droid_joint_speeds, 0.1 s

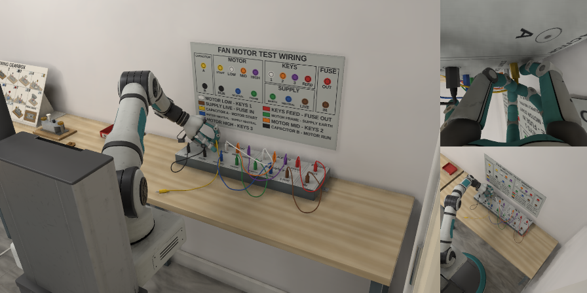R joints -29 61 65 -58 72 96, 744 148 80, 36 -72 -59, 62 -29 73, 0, tips 0 -3 131, 28 -9 147, 4 6 132, -6 5 133, -111 -36 130. Torso joints 604. Base. Camera -489 -626 814, 75 47 -46, 50 -86 -5

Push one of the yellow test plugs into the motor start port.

[0.00, -0.05, 0.02, 0.01, 0.02, -0.03, 1.00, 0.000, -0.130, 0.070, 0.550, -0.170, -0.200, 0.040, 0.060, 0.030, -0.050, 0.080, 0.040, 0.000, 0.000, 0.000, 0.000, 0.000, 0.000, 0.00]
